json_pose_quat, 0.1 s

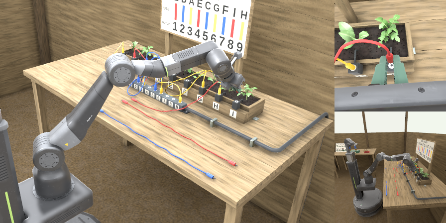R 760 -372 151, 69 1 -72, 2 -100 1, 10. Base. Camera -504 -1163 866, 63 59 -50, 70 -71 4
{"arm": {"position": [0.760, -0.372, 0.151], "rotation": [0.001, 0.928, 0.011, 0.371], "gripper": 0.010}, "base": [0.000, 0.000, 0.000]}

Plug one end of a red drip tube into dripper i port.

{"arm": {"position": [0.761, -0.374, 0.133], "rotation": [-0.001, 0.927, 0.004, 0.375], "gripper": 0.000}}
